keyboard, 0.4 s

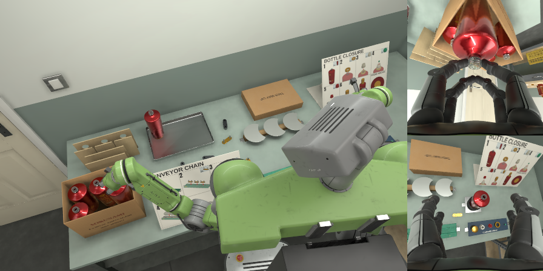R 571 937 820, 8 75 65, 93 -29 22, 126, tips 18 -74 147, 18 74 147, -18 74 147, -18 -74 147. L -428 975 485, -56 79 27, -43 0 -90, 18, tips 18 16 146, 18 -18 146, -18 -4 146, -18 6 146. Base. Camera 1297, -5 82 58, 100 6 0

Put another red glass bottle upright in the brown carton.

L> d1 f70 x15
